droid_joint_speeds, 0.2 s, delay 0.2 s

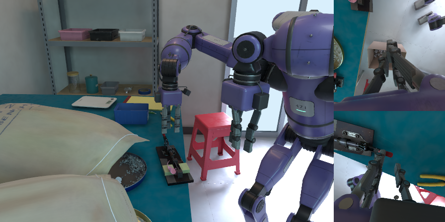R joints 127 125 -102 132 94 -74 64, 404 -393 68, 1 1 -100, -51 -86 -1, 30. L joints 146 58 -91 108 -67 84 -25, 535 -1 199, 0 0 -100, -97 23 0, 4. Torso joints 271. Camera 1102 302 528, -65 -66 -37, -72 70 1

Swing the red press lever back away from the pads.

[0.10, -0.01, 0.29, 0.01, 0.21, -0.30, 0.06, 0.77, -0.05, 0.01, 0.01, -0.03, 0.06, -0.10, 0.30, 0.95, 0.000]
